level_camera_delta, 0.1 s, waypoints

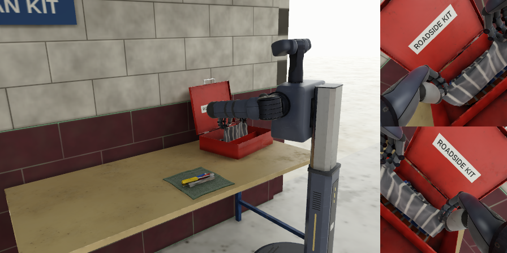R 357 537 2125, -16 98 10, -82 -19 53, 0, tips 17 44 122, 21 59 126, 5 56 125, -13 51 121, -28 53 109. L 215 537 1980, -11 98 16, 55 19 -81, 0, tips 16 -48 121, 21 -59 125, 4 -55 123, -13 -53 122, -28 -55 109. Base. Camera 697, -1 25 97, 100 4 0

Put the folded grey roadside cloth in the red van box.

R487508512500500501500t502523488i499482493m500494497r500500500l500501500 L488508512501500501501t502481489i499517493m500504498r500499500l500500500 B500500500
